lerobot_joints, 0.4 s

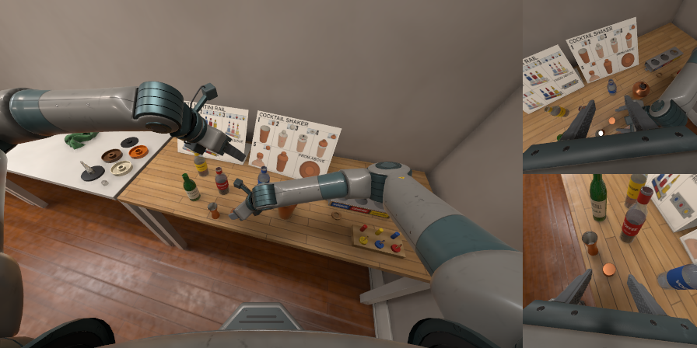R joints 64 18 -100 110 -145 62 55, 530 91 890, 34 39 -86, 75 -66 -1, 84. L joints 93 44 -86 134 66 -73 -122, 557 93 1186, 47 -34 -82, -58 -81 0, 69. Torso joints 846. Base. Head 0 49. Camera 135 1 1568, 66 0 -76, 0 -100 0
{"right_j1.pos": 64.2, "right_j2.pos": 18.3, "right_j3.pos": -100.0, "right_j4.pos": 109.8, "right_j5.pos": -144.9, "right_j6.pos": 62.2, "right_j7.pos": 55.1, "right_grip.pos": 65, "left_j1.pos": 93.3, "left_j2.pos": 44.2, "left_j3.pos": -86.5, "left_j4.pos": 134.2, "left_j5.pos": 66.1, "left_j6.pos": -72.7, "left_j7.pos": -121.6, "left_grip.pos": 54, "t1.pos": 846.2, "forward.pos": 0.0, "left.pos": 0.0, "turn_left.pos": 0.0, "pan.pos": 0.0, "tilt.pos": 48.8}

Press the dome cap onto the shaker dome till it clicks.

{"right_j1.pos": 63.4, "right_j2.pos": 17.1, "right_j3.pos": -100.2, "right_j4.pos": 106.6, "right_j5.pos": -145.6, "right_j6.pos": 59.7, "right_j7.pos": 53.3, "right_grip.pos": 65, "left_j1.pos": 93.3, "left_j2.pos": 44.2, "left_j3.pos": -86.5, "left_j4.pos": 134.2, "left_j5.pos": 66.1, "left_j6.pos": -72.7, "left_j7.pos": -121.6, "left_grip.pos": 54, "t1.pos": 846.2, "forward.pos": 0.0, "left.pos": 0.0, "turn_left.pos": 0.0, "pan.pos": 0.0, "tilt.pos": 48.8}
